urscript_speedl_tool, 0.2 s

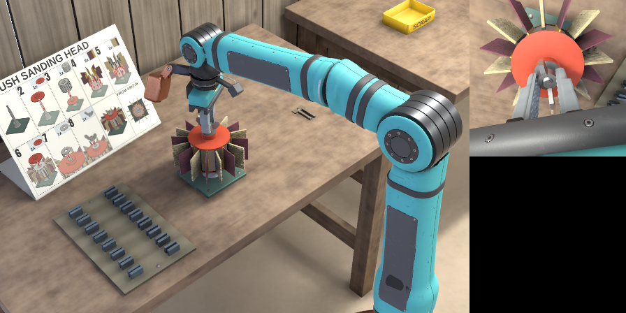R -93 1060 1354, 0 100 0, -32 0 -95, 22. Camera 2025, -2 65 76, 100 3 0

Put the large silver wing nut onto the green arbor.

speedl(in_tool([0.000, 0.000, 0.000, 0.02, 0.01, 2.01]), a=5)
rq_move(255)
